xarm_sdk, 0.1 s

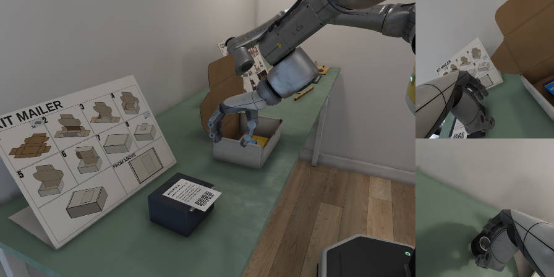R 791 -250 817, 2 -1 -100, 89 -45 2, 41, tips 14 20 134, 25 78 136, 7 78 135, -11 71 131. L 583 296 933, 15 0 -99, -99 -4 -15, 48, tips 13 -18 134, 25 -83 135, 7 -83 135, -12 -84 131. Base. Camera 405 978 1282, 30 -84 -45, -94 -33 0
right.set_servo_cartesian([790.8, -250.2, 816.6, 178.8, -0.1, 63.3])
right.set_gripper_position(339)
right.move_thumb(13.6, 20.4, 133.9)
right.move_index(25.0, 77.8, 135.7)
right.move_middle(6.7, 78.1, 135.4)
right.move_ring(-11.0, 71.3, 130.9)
left.set_servo_cartesian([583.0, 295.7, 933.4, -171.4, -0.1, -87.8])
left.set_gripper_position(397)
left.move_thumb(13.3, -18.5, 134.0)
left.move_index(24.6, -83.1, 135.3)
left.move_middle(6.6, -83.1, 135.4)
left.move_ring(-11.5, -83.9, 131.1)
base.move(0.0, 0.0, 0.0)

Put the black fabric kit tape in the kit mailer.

right.set_servo_cartesian([777.2, -251.4, 860.2, 178.9, -0.1, 63.2])
right.set_gripper_position(220)
right.move_thumb(14.6, 38.4, 131.0)
right.move_index(23.8, 66.6, 133.6)
right.move_middle(6.6, 70.8, 133.5)
left.set_servo_cartesian([582.5, 295.8, 933.7, -171.4, -0.1, -87.8])
left.move_thumb(13.4, -19.1, 133.9)
left.move_index(24.6, -83.2, 135.3)
left.move_middle(6.7, -83.8, 135.4)
left.move_ring(-11.6, -84.0, 131.0)
